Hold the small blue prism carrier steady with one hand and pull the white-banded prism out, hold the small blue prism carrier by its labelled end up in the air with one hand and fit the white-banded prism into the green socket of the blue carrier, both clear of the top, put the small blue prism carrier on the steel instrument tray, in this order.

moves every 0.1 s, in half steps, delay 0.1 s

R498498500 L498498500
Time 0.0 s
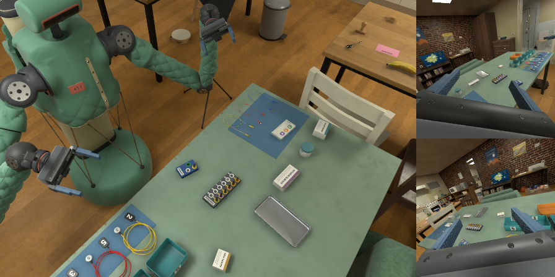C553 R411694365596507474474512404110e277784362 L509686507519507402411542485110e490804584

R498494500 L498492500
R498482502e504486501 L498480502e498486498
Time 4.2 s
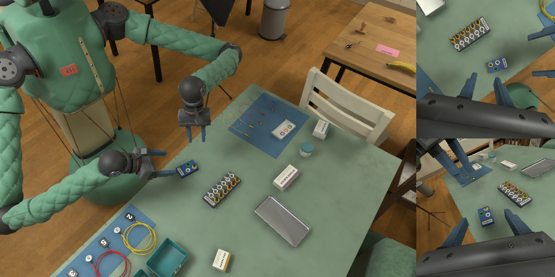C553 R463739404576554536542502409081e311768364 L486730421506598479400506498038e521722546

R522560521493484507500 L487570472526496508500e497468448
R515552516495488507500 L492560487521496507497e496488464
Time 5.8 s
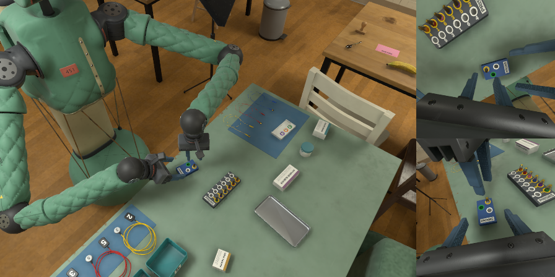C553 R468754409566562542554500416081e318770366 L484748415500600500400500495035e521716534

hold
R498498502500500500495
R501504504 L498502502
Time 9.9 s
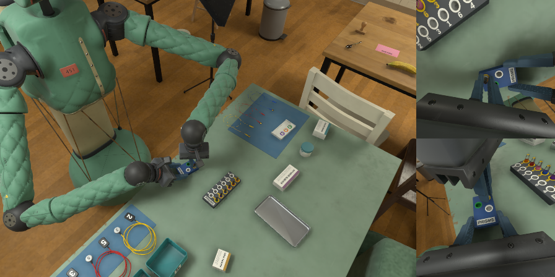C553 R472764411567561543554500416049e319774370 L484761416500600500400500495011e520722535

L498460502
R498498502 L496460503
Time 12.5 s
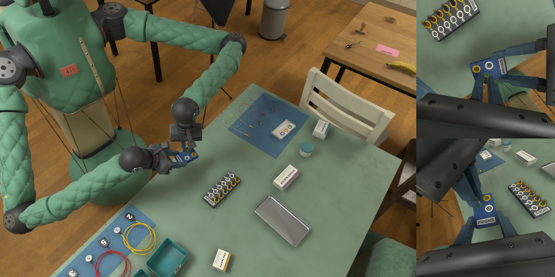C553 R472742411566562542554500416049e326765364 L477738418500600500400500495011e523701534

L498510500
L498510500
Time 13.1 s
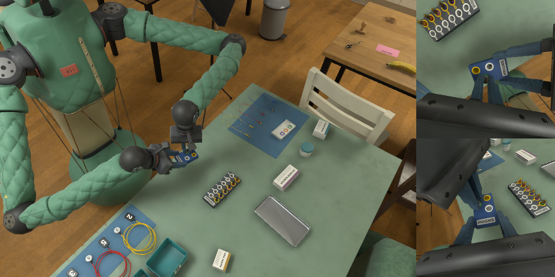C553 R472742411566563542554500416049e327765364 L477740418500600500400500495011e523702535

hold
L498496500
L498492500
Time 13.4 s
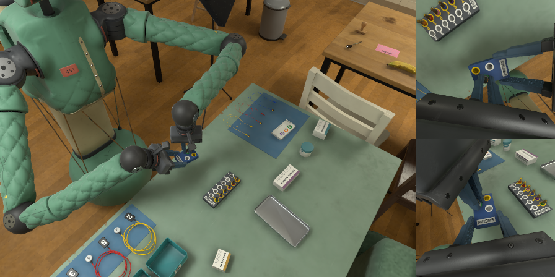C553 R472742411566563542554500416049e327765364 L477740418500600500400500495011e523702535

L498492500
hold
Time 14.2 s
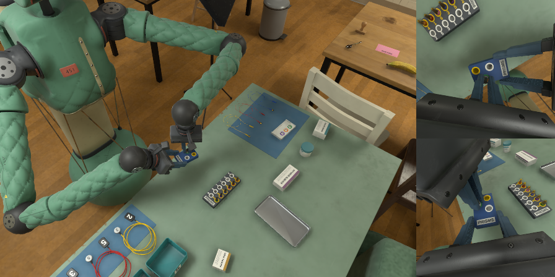C553 R472742411566562543554500416049e326765364 L477740418500600500400500495020e523702534

hold
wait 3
L498488500
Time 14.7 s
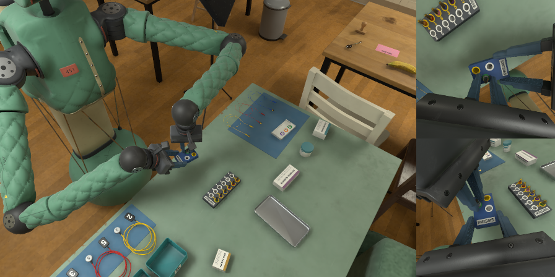C553 R472742411566562542554500416049e326765364 L477740418500600500400500495020e523702534

L498478500
L498464500
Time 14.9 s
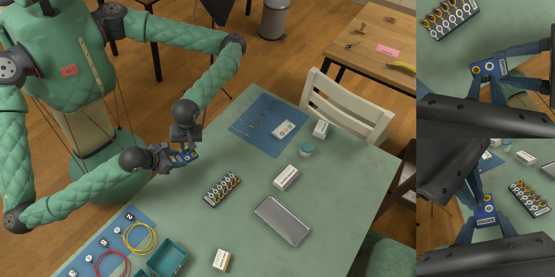C553 R472742411566562542554500416049e326765364 L477738418500600500400500495020e523701534

R500496500 L498456500498500498500
R511496494500504498500 L500450502492500499500
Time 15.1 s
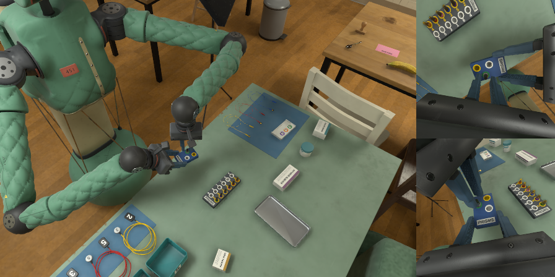C553 R472742411566562542554500416049e326765364 L477735418500600500400500495020e523700534

R526494487500512498500 L501452506484500499506
R549494477500522500500 L506456513475500498500
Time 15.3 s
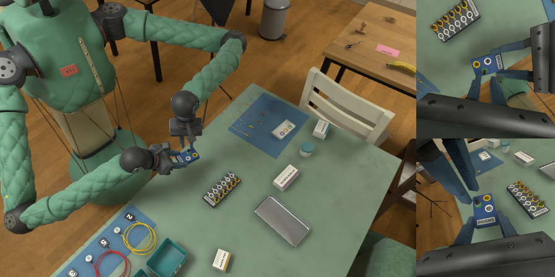C553 R474742410567562541552500415049e327765364 L477730418500600496400500495020e523698535

R571494466500530500500 L509462519467502499512
R582496460500534500500 L515470526464502500500
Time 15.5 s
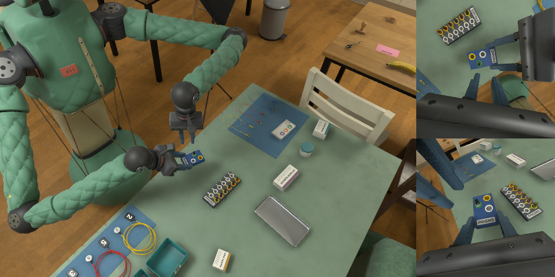C553 R480741407570562535544500410049e330765365 L478725420501599486400500495032e524698540

R584496459500536500500 L515478530463502498506
R584494455498536498500e573500524 L516480532463502498500
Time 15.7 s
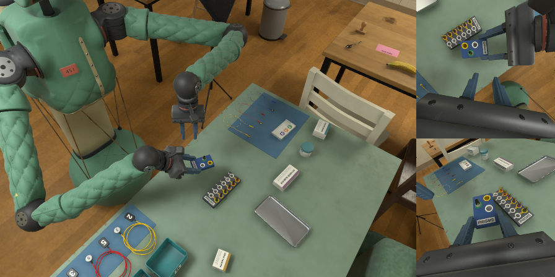C553 R489741403574562526533501406049e337764366 L480723423501596473400500496038e525699548

R585494453498538498500 L514480534464502500506
R585494453500538500500 L514480534464502500500
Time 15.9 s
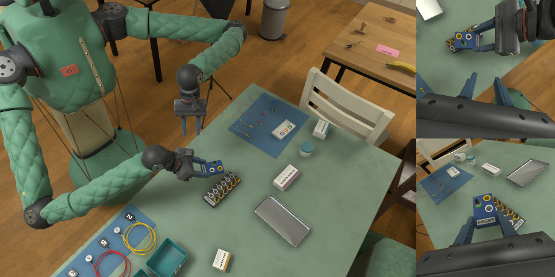C553 R498741398577562516520500402049e343764368 L482721426501592460400500497044e526701558

R582492456500538500500 L514480532465502500506
R583494453500538498500 L514480532465500500500e488520593
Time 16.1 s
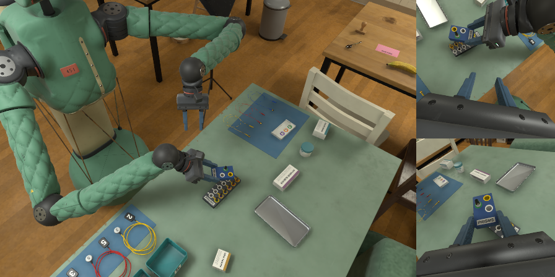C553 R510741392578562503503500400049e355762372 L484719431501584446400500498050e525705574

R583494453498538498500 L513480530465500500500e486516594
R581494454498538500500 L511482527469502499500
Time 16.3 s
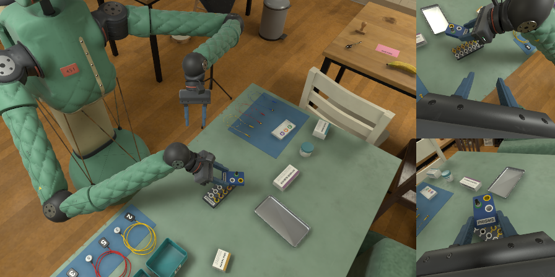C553 R517740388578562495493500400049e359762374 L486717433501578438400500498050e524705580

R581496454500538500500 L508486523475502498500
R581492452500538498500 L505486515484502499500
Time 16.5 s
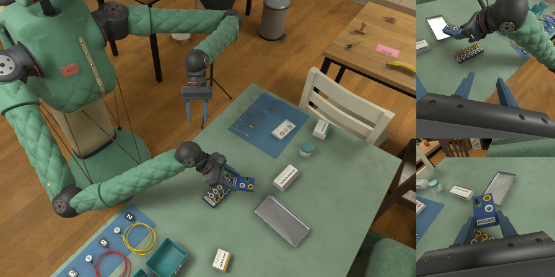C553 R528740382576562482477500403049e372758379 L487715436501570429400500499050e522707592

R579494454500538498500e585454532 L501492508490500500500
R580494456500538500500e579418511 L498496502
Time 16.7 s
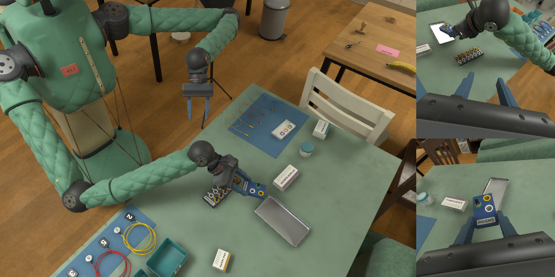C553 R534740379574562474467500406049e376757381 L488715437501568426400500499050e521707594

R578496456498536500500e577392499 L496496501498500500500
R575504455498536500500e578384505 L496496501
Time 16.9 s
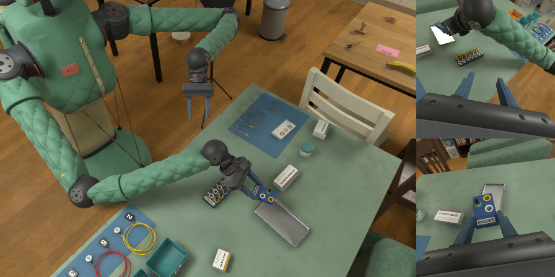C553 R543740374570562465455500411049e384749382 L488715438501567425400500499050e521707596

R570520458500536500500e579394521
R557540464500534498500e573418534
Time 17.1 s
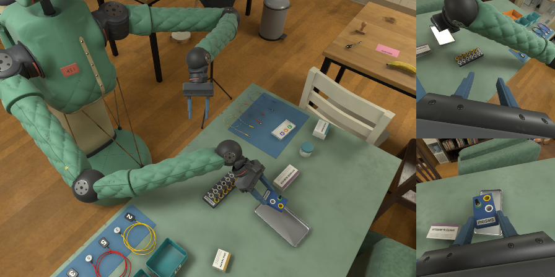C553 R552742370564562456444500417049e391737381 L488715438501567425400500499050e520707596

R542554473500528498500e564442542
R525558480500522500500e552462542 L496496501
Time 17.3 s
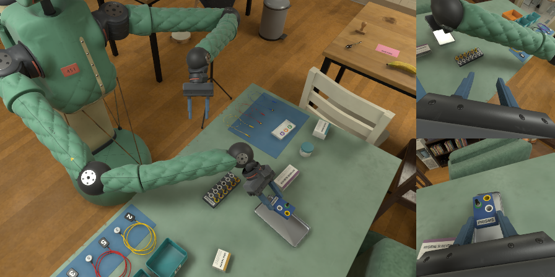C553 R559749366558562447432500426049e401725385 L488715438501567425400500499050e521707596

R510548488500514500500e540478534
R501536494500508500500e527488526
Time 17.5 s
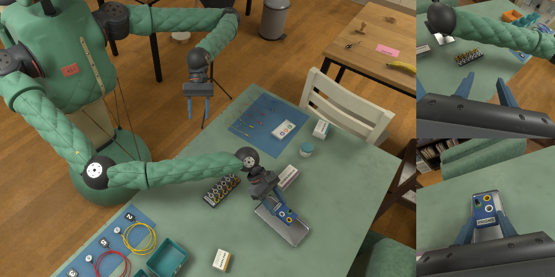C553 R561755364555562444428500430049e403722387 L488715438501567425400500499050e521707596

R499520496e522488521
hold
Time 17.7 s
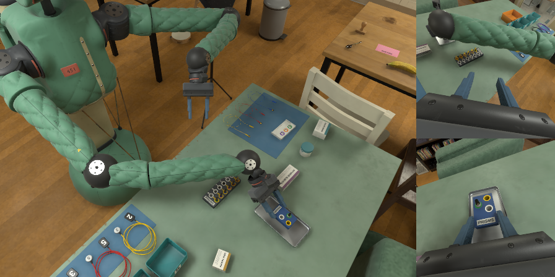C553 R561757363554562443427500431049e404722387 L488715438501567425400500499050e521707596

R498500500
L498498498
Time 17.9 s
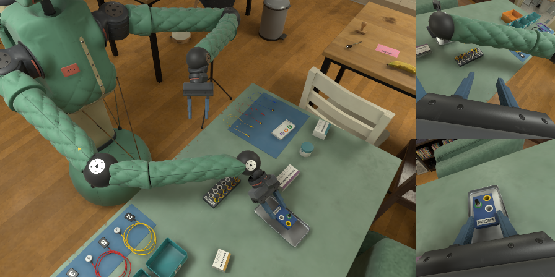C553 R561758364554562443427500431049e404720388 L488715438501567425400500499050e521707596

hold
hold
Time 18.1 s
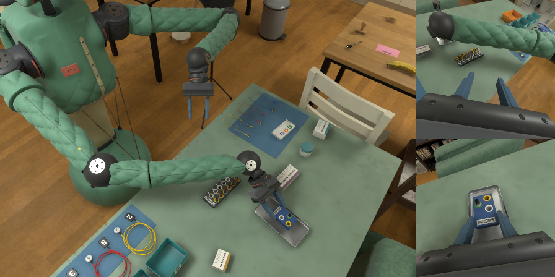C553 R561758364554562443427500431049e404720388 L488715438501567425400500499050e521707596

hold
R494496499 L496496499
hold
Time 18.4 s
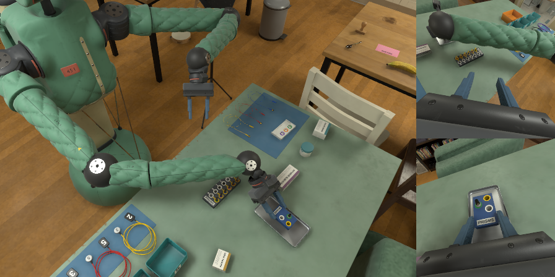C553 R561758364554562443427500431049e404720388 L488715438501567425400500499050e521707596

L495498497
R496496501 L496498499
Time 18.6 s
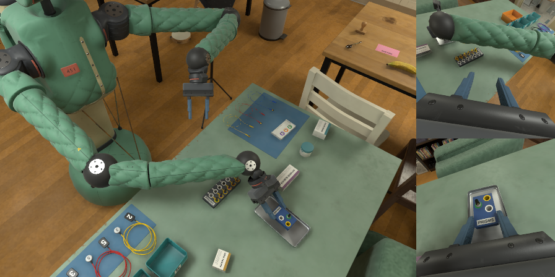C553 R561758363554562443427500431049e404721387 L488715437501567425400500499050e521707595

hold
hold
R496498501
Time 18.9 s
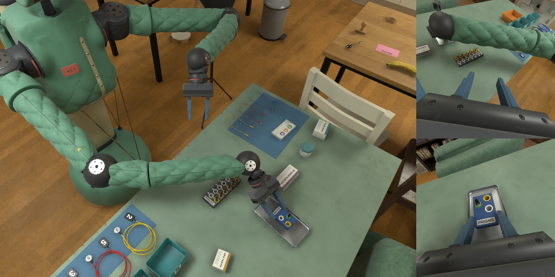C553 R561758363554562443427500431049e404721387 L488715437501567425400500499050e521707595

R496502501500500498500e517500515
R496506499e515498514
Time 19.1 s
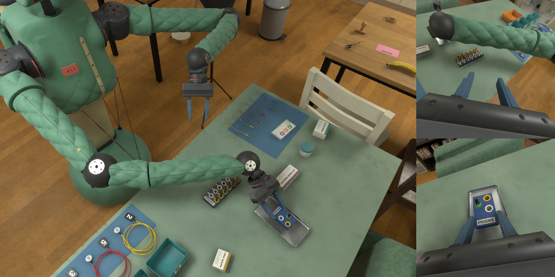C553 R561759363554562443427500431049e404720387 L488715437501567425400500499050e521707595

R498506498e515496516
R496508501502500500500e515496516
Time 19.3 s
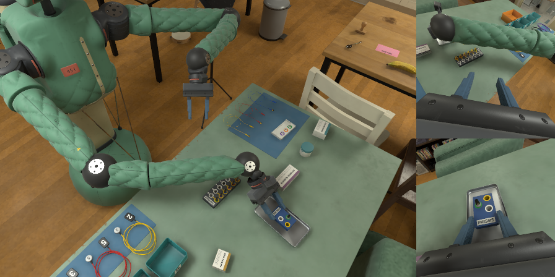C553 R561760363554562443427500431049e404720387 L488715437501567425400500499050e521707595

R496506503e517498517
R496506501e519496517
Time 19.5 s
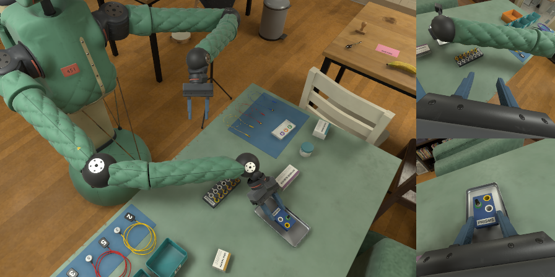C553 R561761363554562443427500431049e404719386 L488715437501567425400500499050e521707595

R498508500e517494517
R496506501e515494516
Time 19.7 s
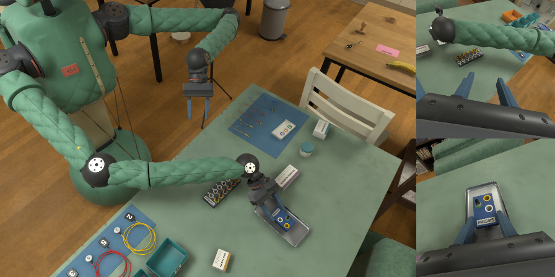C553 R561763363554562443427501431049e404717386 L488715437501567425400500499050e521707595

R496504501e517496517
Re515498518
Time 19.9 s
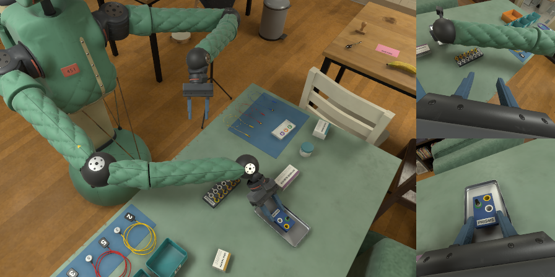C553 R561763363554562443427501431049e404717386 L488715437501567425400500499050e521707595

hold
hold
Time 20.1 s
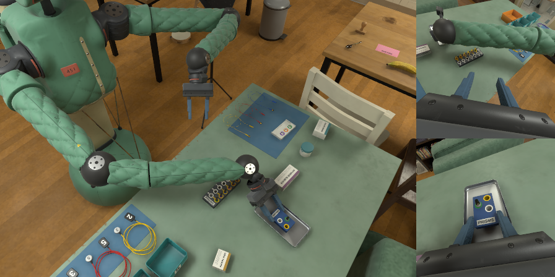C553 R561763363554562443427501431049e404716386 L488715437501567425400500499050e521707595

hold
R498498500500500500511
hold
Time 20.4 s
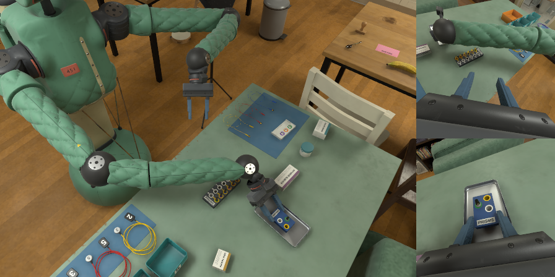C553 R561763363554562443427500431051e404716386 L488715437501567425400500499050e521707595

hold
R496496501
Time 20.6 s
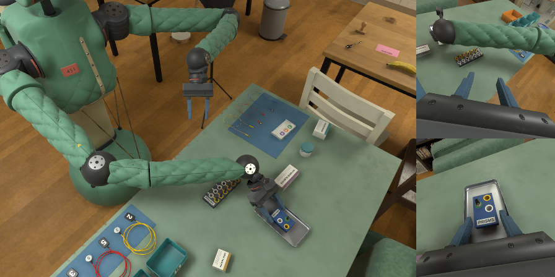C553 R561764363554562443427500431060e404716386 L488715437501567425400500499050e521707595

hold
hold
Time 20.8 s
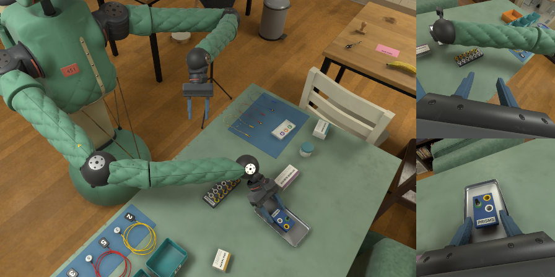C553 R561764363554562443427500431060e404716386 L488715437501567425400500499050e521707595

hold
R494482503
R491462508
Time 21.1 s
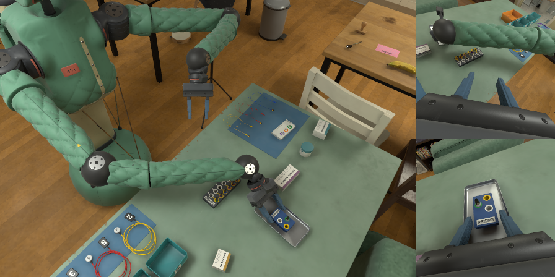C553 R561764363554562443427500431060e404716386 L488715437501567425400500499050e521707595

R482436515
R472418525500500500507
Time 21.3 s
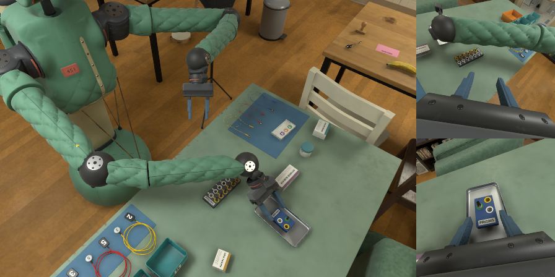C553 R560759364554562443427500431060e404714385 L488715437501567425400500499050e521707595

R463406533
R460408539500500500509
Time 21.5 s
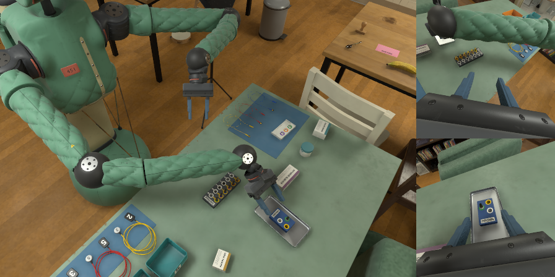C553 R557750367554562443427500431067e401711382 L488715437501567425400500499050e521707595

R462418539
R467432534500502500509
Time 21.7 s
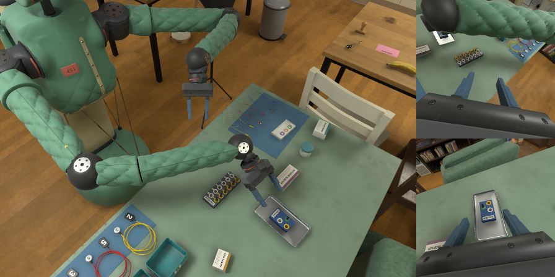C553 R552739373554562443427500431076e397705377 L488715437501567425400500499050e521707595

R475452522
R484466515
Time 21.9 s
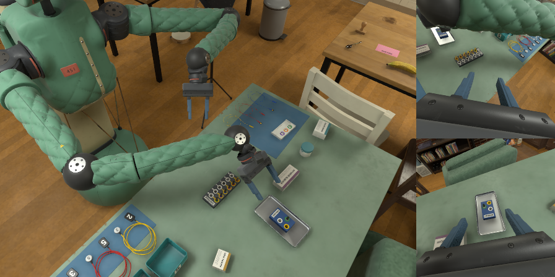C553 R549734375554561443427500432085e396703375 L488715437501567425400500499050e521707595

R491482506
R494492503
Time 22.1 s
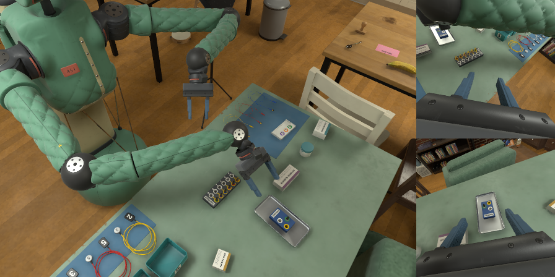C553 R549732376554562442427500432085e396702375 L488715437501567425400500499050e521707595

hold
hold
hold
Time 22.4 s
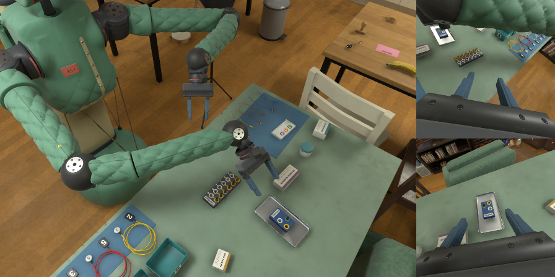C553 R548732376554562442427500432085e396702375 L488715437501567425400500499050e521707595

hold
hold
R498496502
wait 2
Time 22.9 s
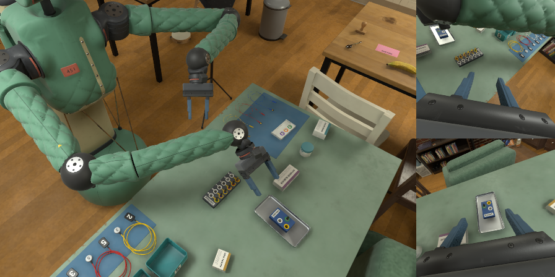C553 R548732376554562443427500432085e396702375 L488715437501567425400500499050e521707595

hold
hold
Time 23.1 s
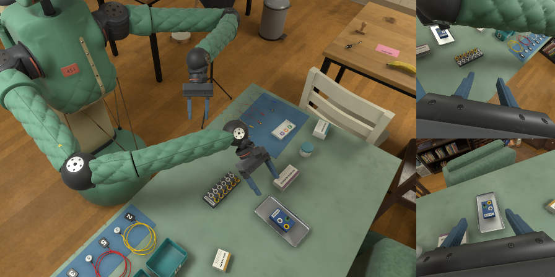C553 R549732376554562443427500432085e396702375 L488715437501567425400500499050e521707595

hold
hold
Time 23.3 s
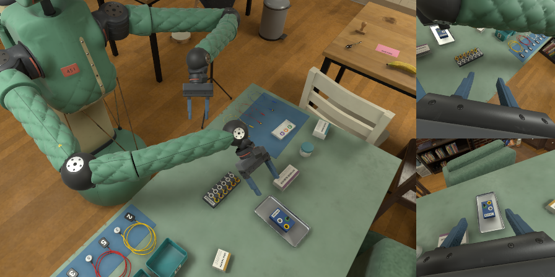C553 R548732376554562443427500432085e396702375 L488715437501567425400500499050e521707595

hold
hold
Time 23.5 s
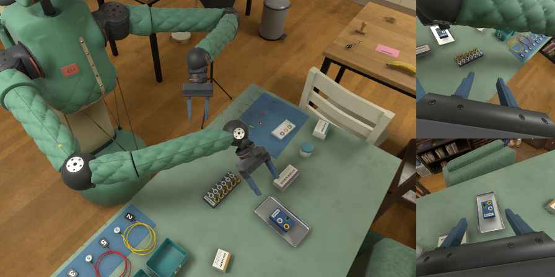C553 R548732376554562443427500432085e396702375 L488715437501567425400500499050e521707595

hold
hold
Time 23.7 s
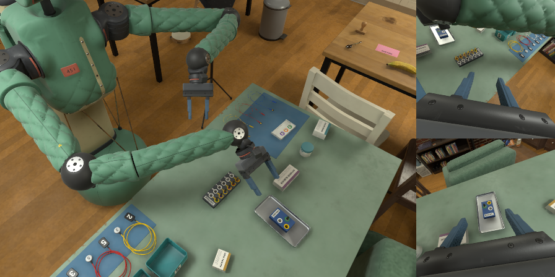C553 R549732376554562443427500432085e396702375 L488715437501567425400500499050e521707595

done
